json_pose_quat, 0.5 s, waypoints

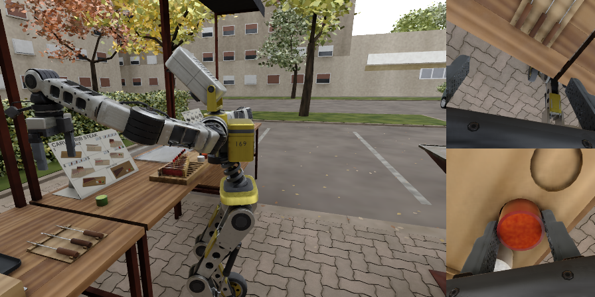R 143 -532 53, 0 1 -100, -89 -46 0, 48. L 464 419 323, 0 0 -100, 0 -100 0, 110. Base. Camera -6 1061 518, 1 -97 -26, -100 -1 -1
{"right": {"position": [0.143, -0.532, 0.053], "rotation": [0.002, -0.855, 0.518, 0.003], "gripper": 0.048}, "left": {"position": [0.464, 0.419, 0.323], "rotation": [0.000, 1.000, 0.001, 0.000], "gripper": 0.110}, "base": [0.000, 0.000, 0.000]}

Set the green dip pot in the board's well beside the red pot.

{"right": {"position": [0.143, -0.532, 0.064], "gripper": 0.061}}
